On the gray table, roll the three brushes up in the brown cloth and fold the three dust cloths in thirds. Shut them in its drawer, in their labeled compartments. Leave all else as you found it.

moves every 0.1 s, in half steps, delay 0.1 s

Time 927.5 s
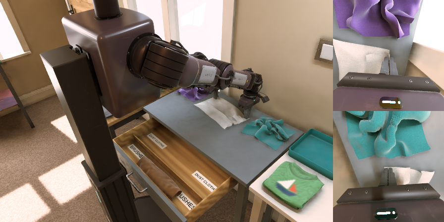C537 R586704491495600497420494440001e535604433 L555701539519597515577476558003e464619511

hold
R493498492
hold
hold
R493496492
hold
R493498492
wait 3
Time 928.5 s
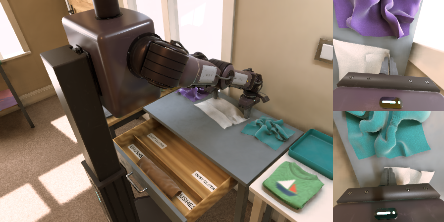C537 R586704491495600497420494440001e535604433 L555701539519597515577476558003e464619511

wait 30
Re506494499
hold
hold
hold
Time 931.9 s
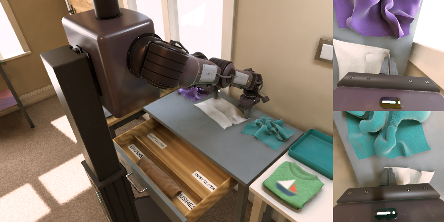C537 R586704491496600497420494440001e536603433 L555701539519597515577476558003e464619511

hold
R492500491
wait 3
Re485536483
R485496486501500498500
R477490480
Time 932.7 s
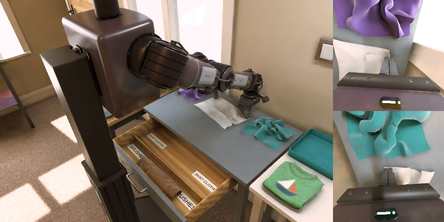C537 R585704490496600497420495440001e531613429 L555701540519597515577476558003e464619511

R476488479
R481488483501498498500
R476488482
R470484480501500498500
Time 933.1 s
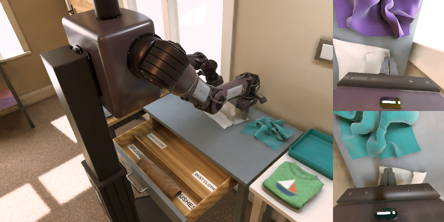C537 R581702487497600498420496440001e525622423 L555701539519597515577476558003e464619511

R477486485501500498500
R489494492
hold
hold
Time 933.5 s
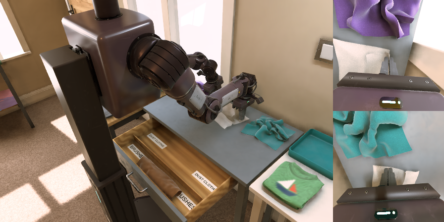C537 R578700484497600498420497439001e520628418 L555701539519597515577476558003e464619511

hold
hold
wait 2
R497498500
hold
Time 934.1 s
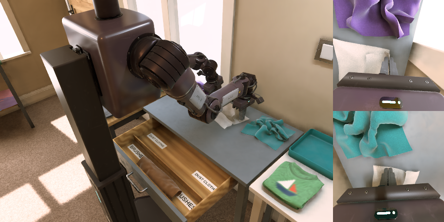C537 R578700485497600498420497439001e520628418 L555701539519597515577476558003e464619511

R498498499
hold
R500496497500500500535
R504492501499500502500
R508490506498500503500
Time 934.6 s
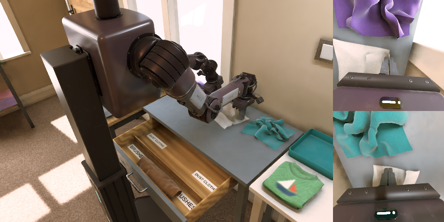C537 R578700485497600498420496440001e521627419 L555701539519597515577476558003e464619511

R506494505
R503496502
hold
hold
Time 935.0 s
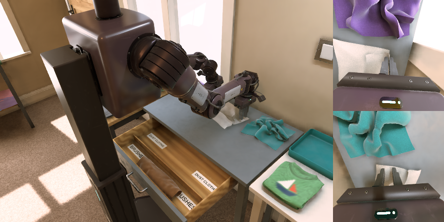C537 R580699486496600497421494440027e523625421 L555701540519597515577476558003e464619511

hold
hold
hold
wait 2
L497496498
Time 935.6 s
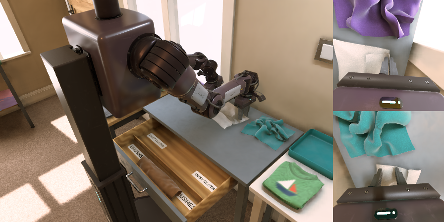C537 R580699486496600497421495440035e523625421 L555701540519597515577476558003e464619511

Re505502504 Le504504501
Re503514502 Le503514502
Re502524501 L497496498e502522504
R498496499e502528501 Le502526504
